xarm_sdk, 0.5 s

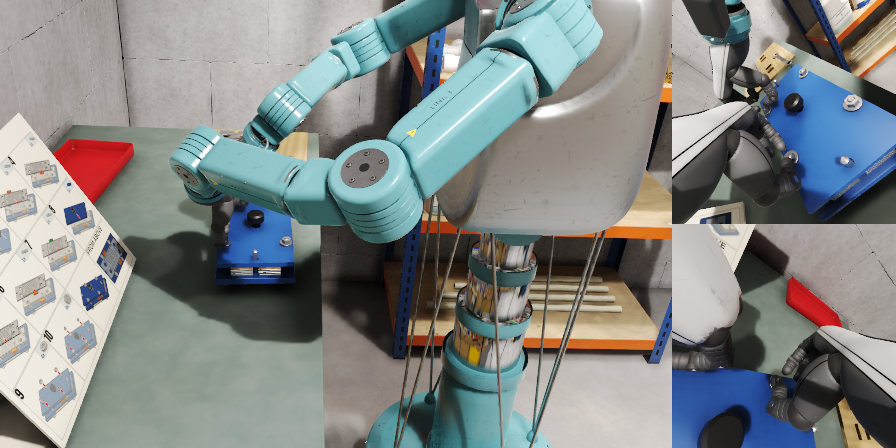R 514 48 64, 0 0 -100, 95 -31 0, 6, tips 17 32 107, 18 62 108, 6 43 74. L 492 172 63, 0 0 -100, -17 99 0, 5, tips 17 -33 106, 18 -62 108, 6 -43 74. Base. Camera 233 1105 635, 7 -87 -49, -99 -11 5
right.set_servo_cartesian([514.1, 48.1, 63.5, -179.8, -0.1, 72.0])
right.set_gripper_position(49)
right.move_thumb(17.2, 32.2, 106.7)
right.move_index(17.8, 62.0, 108.1)
right.move_middle(6.0, 43.4, 73.7)
left.set_servo_cartesian([491.9, 172.1, 62.9, -179.8, 0.2, -170.3])
left.set_gripper_position(40)
left.move_thumb(17.3, -32.8, 106.2)
left.move_index(17.9, -61.6, 107.9)
left.move_middle(6.2, -43.1, 73.8)
base.move(0.0, 0.0, 0.0)

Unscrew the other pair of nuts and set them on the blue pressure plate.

right.set_servo_cartesian([513.9, 47.3, 61.8, -179.9, 0.0, 66.7])
right.set_gripper_position(70)
right.move_thumb(17.2, 30.2, 106.7)
right.move_index(17.9, 62.3, 107.8)
right.move_middle(5.9, 43.6, 74.1)
left.set_servo_cartesian([492.1, 171.9, 62.4, -179.9, 0.2, -164.6])
left.set_gripper_position(64)
left.move_thumb(17.3, -30.8, 106.2)
left.move_index(17.9, -63.6, 107.9)
left.move_middle(6.1, -43.5, 73.7)
base.move(-0.1, -0.1, 0.0)
